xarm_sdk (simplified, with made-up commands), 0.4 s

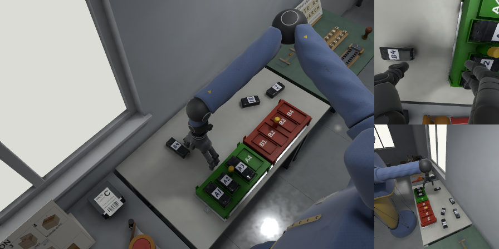R 649 24 139, -1 0 -100, -99 -14 1, 133, tips 0 -79 177, 15 77 178, -15 77 178. Base. Camera 153 425 1402, 44 -31 -84, -64 -76 -6
arm.set_servo_cartesian([649.1, 24.0, 138.8, 179.6, -0.1, -82.1])
arm.set_gripper_position(741)
arm.move_thumb(0.0, -78.6, 176.9)
arm.move_index(15.2, 76.6, 178.2)
arm.move_middle(-15.2, 76.8, 178.0)
base.move(0.0, 0.0, 0.0)

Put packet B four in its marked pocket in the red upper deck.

arm.set_servo_cartesian([756.6, 37.5, 106.0, 180.2, -0.1, -80.9])
arm.set_gripper_position(742)
arm.move_thumb(0.0, -79.0, 177.0)
arm.move_index(15.2, 76.4, 178.0)
arm.move_middle(-15.2, 76.6, 177.9)
